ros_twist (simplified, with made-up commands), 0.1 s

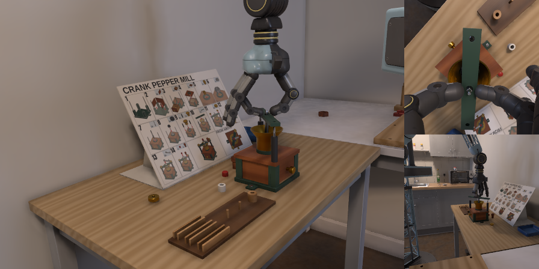R 582 312 1000, -2 2 -100, -5 100 2, 16, tips 0 -23 159, 30 94 177, 0 15 161, -30 96 176. Base. Camera -302 478 1212, 96 0 -28, -2 -100 -6

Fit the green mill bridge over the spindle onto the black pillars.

twist: {linear: {x: -0.001, y: 0.001, z: -0.022}, angular: {x: 0.00, y: 0.00, z: 0.00}}
gripper: {position: 0.001}
thumb: {thumb_x: 0.000, thumb_y: 0.000, thumb_z: 0.000}
index: {index_x: 0.000, index_y: 0.000, index_z: 0.000}
middle: {middle_x: 0.000, middle_y: 0.000, middle_z: 0.000}
ring: {ring_x: 0.000, ring_y: 0.000, ring_z: 0.000}
cmd_vel: {linear: {x: 0.000, y: 0.000}, angular: {z: 0.00}}
